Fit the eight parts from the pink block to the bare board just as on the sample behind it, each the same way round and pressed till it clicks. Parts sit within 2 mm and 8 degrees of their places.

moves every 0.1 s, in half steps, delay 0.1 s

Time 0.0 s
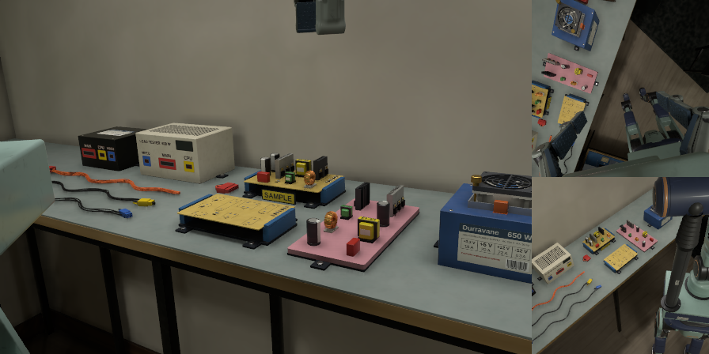C517 R514505392500600500508500400138e436406362

hold
B505499500
B517496500
B531493501
B537492501
B530494501
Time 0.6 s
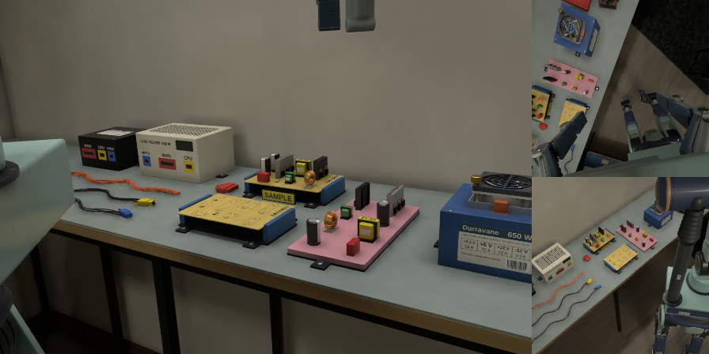C517 R523505391501600500508500400138e443406361

B515497500
hold
hold
hold
hold
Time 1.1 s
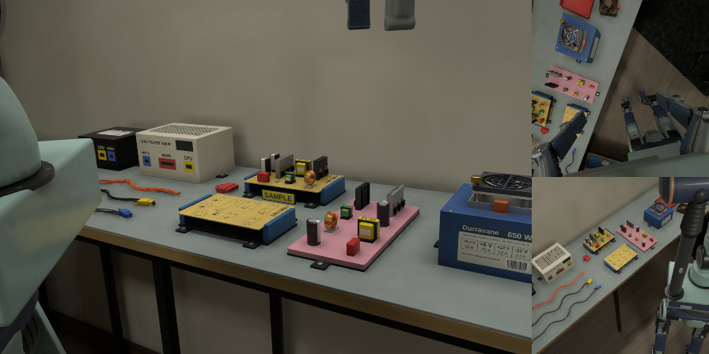C517 R529505390500600500508500400138e451406360

hold
R500514508500494500460
R500532523500486500460
R501566552499466501460
R501594583500444500460
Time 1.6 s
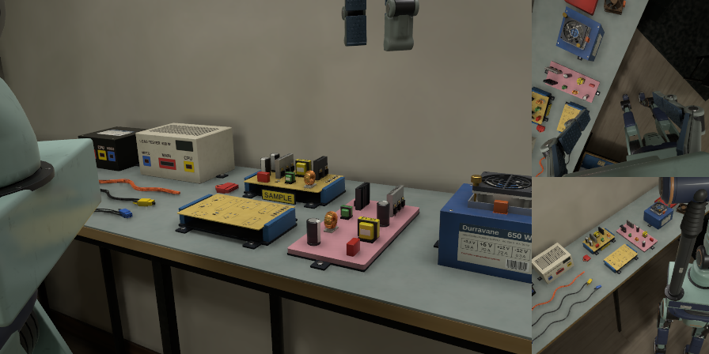C517 R529510394500600500516500401122e453407361

R500608610500428500460
R499610620500418500460
R499608612501426499460
R500610596503436500460
R500610568503454500471
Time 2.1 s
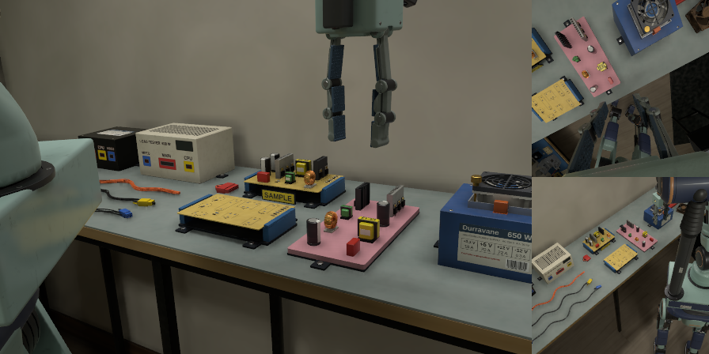C517 R529539423499600499574500432050e475416374

R501610538503474497500
R500606517503488497500
R499598504
R501582499
R501560499
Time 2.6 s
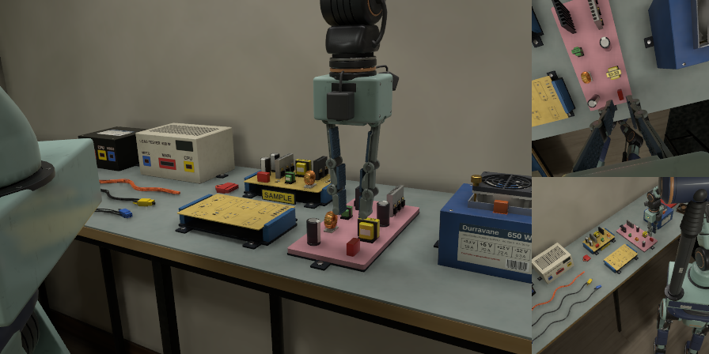C517 R529568430499600499585500447028e490431386

R500536500
R500516500
hold
hold
hold
R500514500
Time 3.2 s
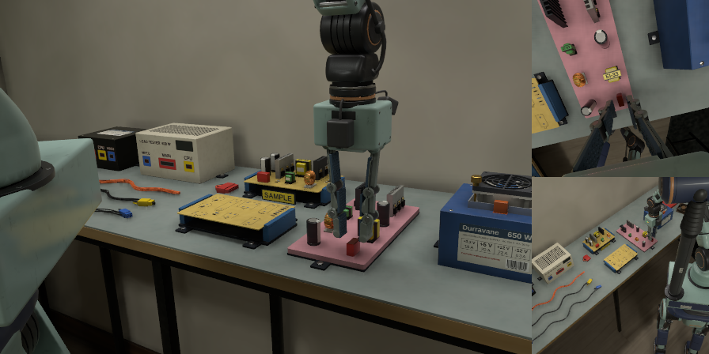C517 R529575430500600500585500447028e494436389

R503530500500502500500
R503530500
R500518500500500500472
R499508499
R500504500
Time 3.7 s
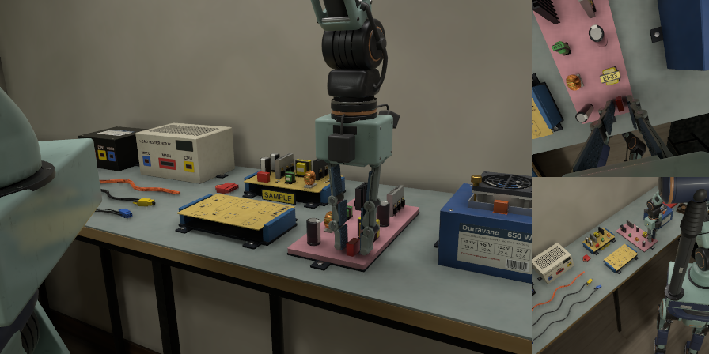C517 R529580430500600500584500446027e496439391

hold
hold
hold
R499496501
R499478501
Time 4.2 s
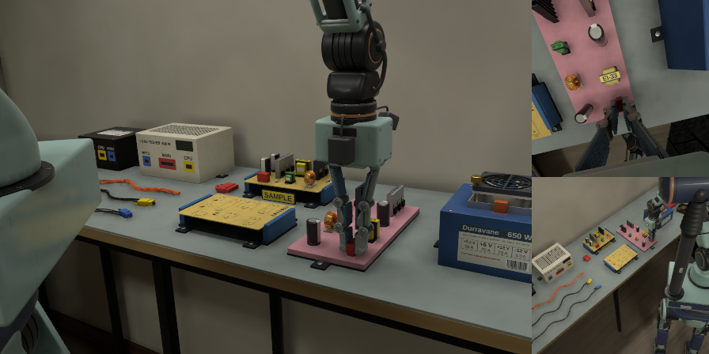C517 R529581430500600500584500446011e496439391

R494454503500504500500
R479432513500516500500
R456422527500532500500
R426440545499552501500
R404470557499568501500
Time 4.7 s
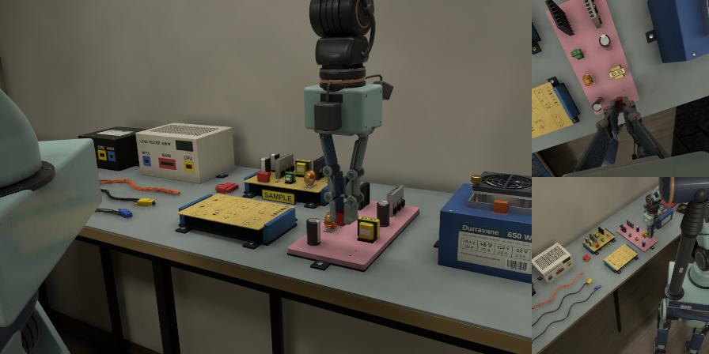C517 R524567433500600501577500436010e487430389

R394492564499576501500
R390498568500580500500
R387500568500582500500
R388500566500580500500
R390500565500580500500
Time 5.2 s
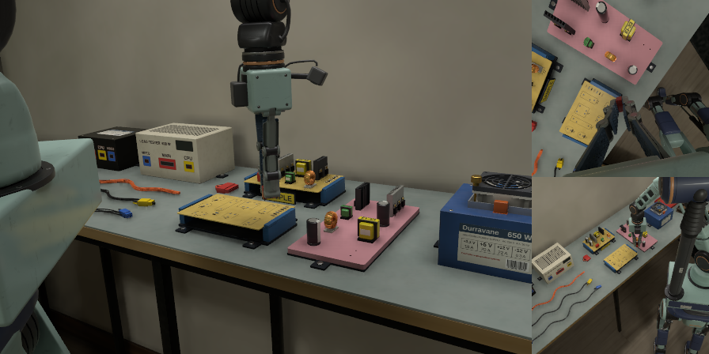C517 R495563451500600500516500401010e467425403

R395500562500576500500
R408500555500566500500
R431502544500550500500
R456508527501534501500
R477516514501518501500
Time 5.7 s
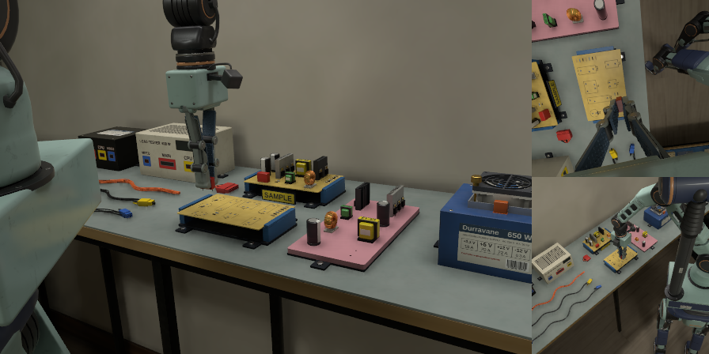C517 R469563466500600499454500411010e447427413

R493528504
R499538501
R500532500
R500518500
hold
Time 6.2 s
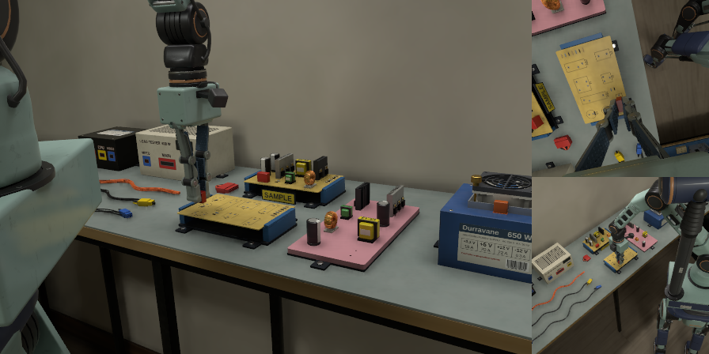C517 R466571468499600500447500415010e447431418

hold
hold
R500508500500502500500
R499518501
R499516501
R499508501
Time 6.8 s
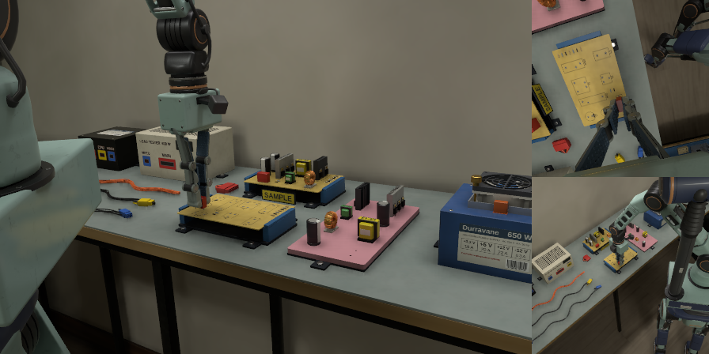C517 R466573468499600500446500416010e447433419

R500508500
R500514500
R500520500
R500528500
R500532500
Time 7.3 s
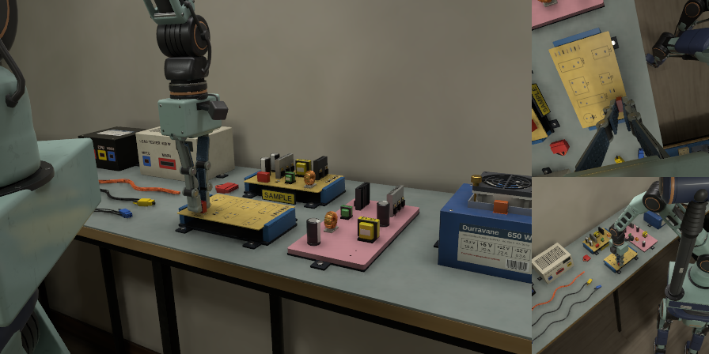C517 R466575468500600500446500416010e447434421

R500532500
hold
hold
R500516500
R500500500
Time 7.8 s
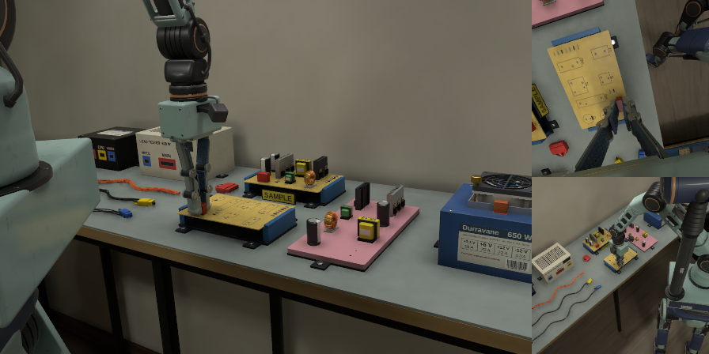C517 R466576468500600501446500416010e448435421

R500496500
hold
hold
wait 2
R500496500499502499510
R500496500499502499509
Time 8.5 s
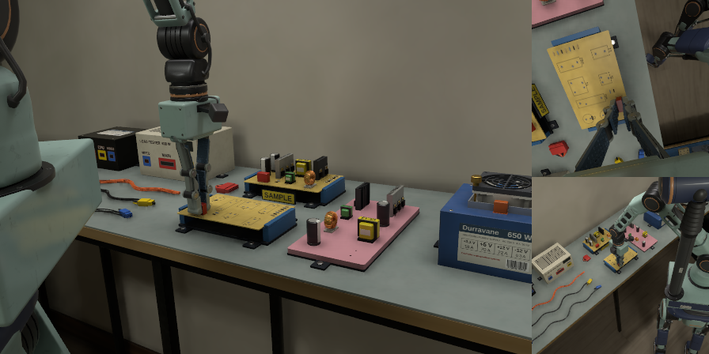C517 R466576468499600500446500416010e447434421

R500496500500500500500
hold
R501490499
R501470499
R511452494
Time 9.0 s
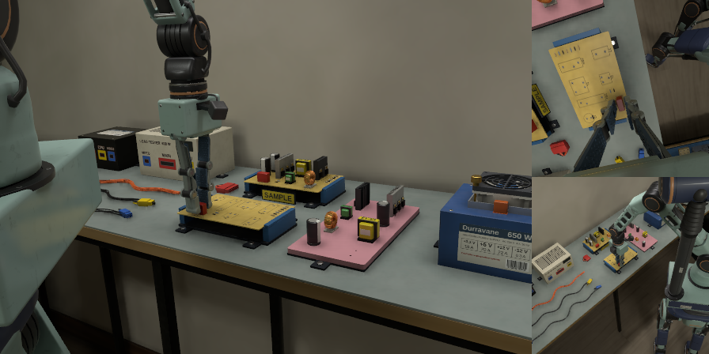C517 R466574468500600500446500416020e447433420

R531442489
R561452479500500500524
R588474469
R607494463
R617500459
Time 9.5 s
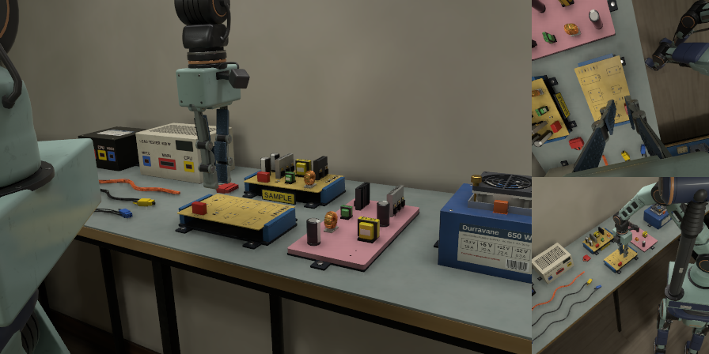C517 R478562464500600500446500416027e451427412

R619500458
R622500458
R619502458
R620500456
R610500460
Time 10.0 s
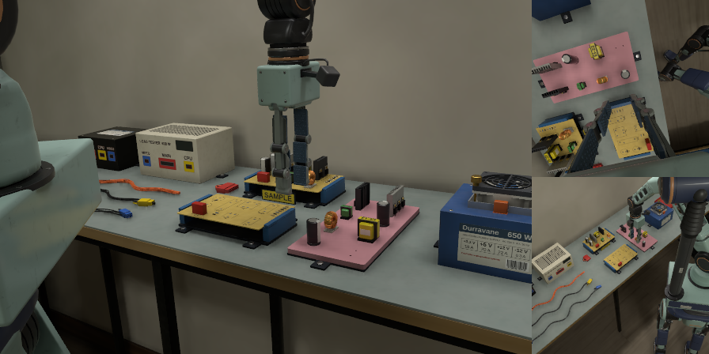C517 R511562452500600500446500416044e469430407

R603500465
R579508472
R554516480
R530528490
R511540497
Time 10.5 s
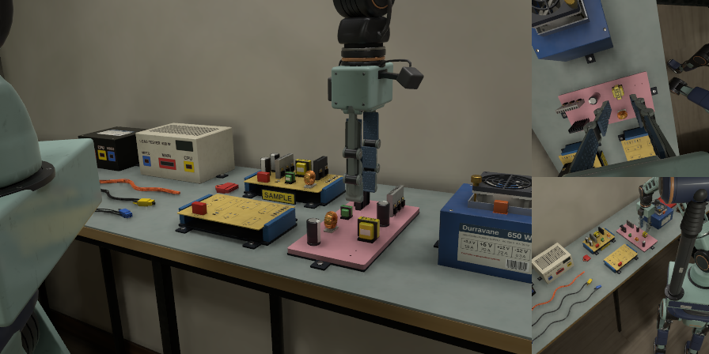C517 R535564443499600500446500416044e482436404

R503538500
R500524500
R500510500
hold
hold
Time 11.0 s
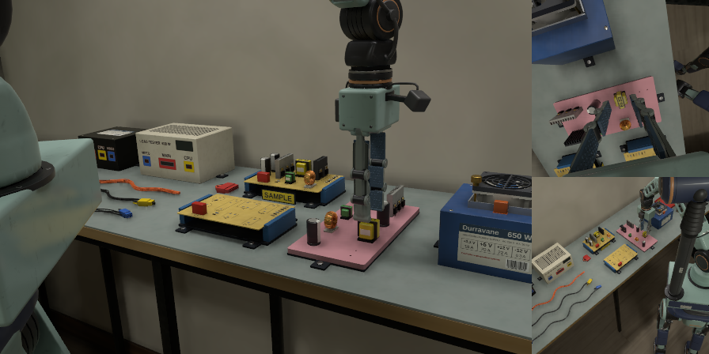C517 R537571443500600500446500416044e486441406

R500500500
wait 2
R500512500
R500522500
R500530500
R500532500
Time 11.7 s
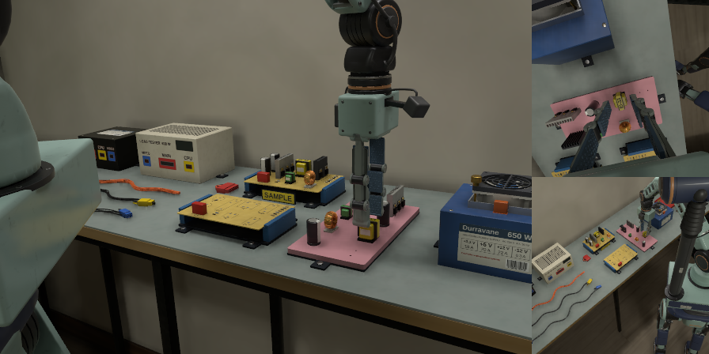C517 R537574443500600500446500416044e486442407

R500524500
R501512501500500500460
R500504500500500500460
R500502500500500500460
hold
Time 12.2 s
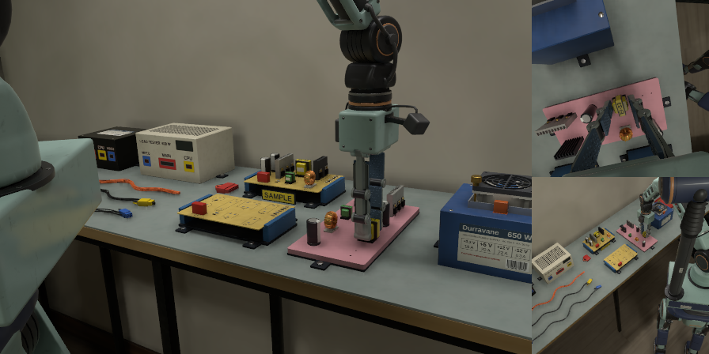C517 R537579443500600500446500416030e488446408

hold
hold
R500496500
R499478501
R494458503
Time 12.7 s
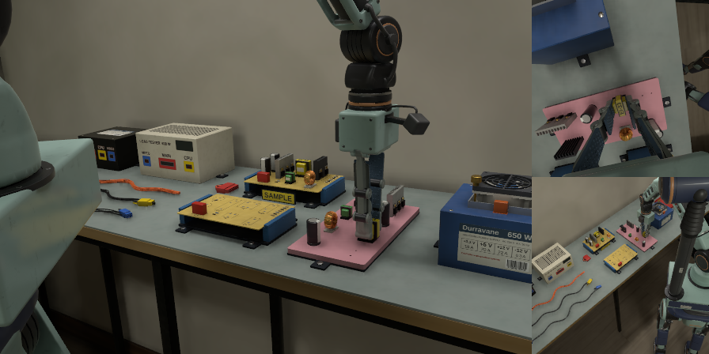C517 R537579443500600500446500416026e488445408

R482438513
R463428525
R436444544
R414472558
R402492566
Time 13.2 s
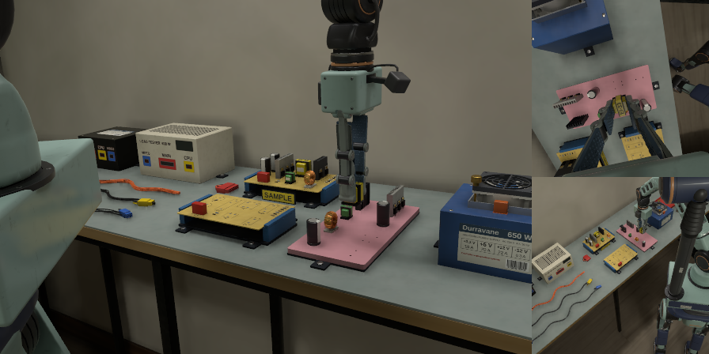C517 R526564450500600500446500416026e475435408

R398498571
R397500569
R400500566
R407500562
R422500552
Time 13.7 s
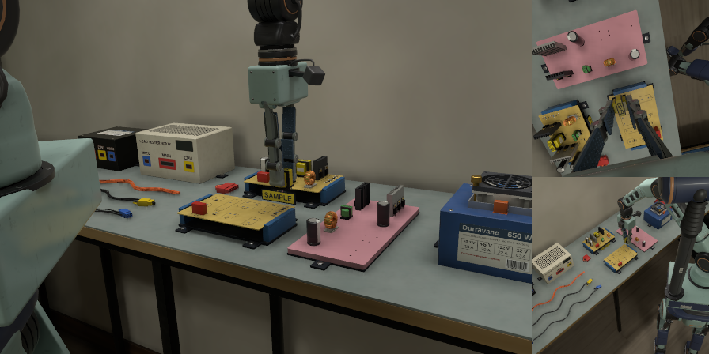C517 R501563467500600500446500416026e463434415

R445500538
R466502523
R484508510
R496518504
R500532500
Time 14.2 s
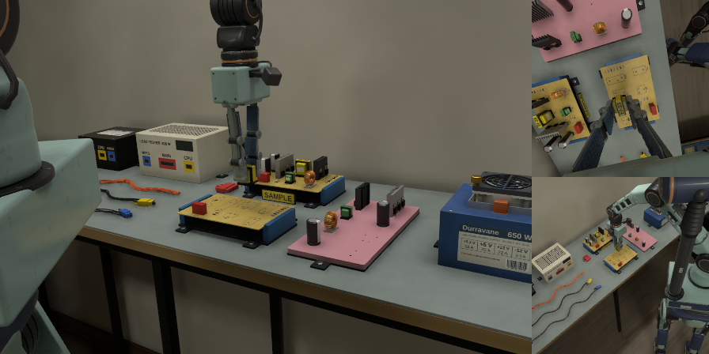C517 R487564476500600500446500416026e456435419

R500538500
R500530500
R500516500
hold
hold
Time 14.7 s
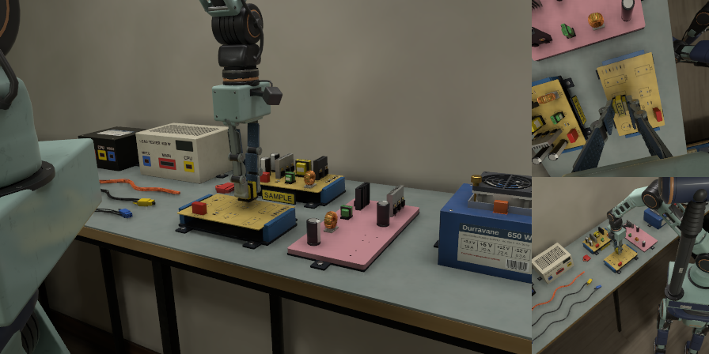C517 R487572476500600500446500416026e458439422

hold
R501502499
R501506499
R501512499
R500512500
R500508500
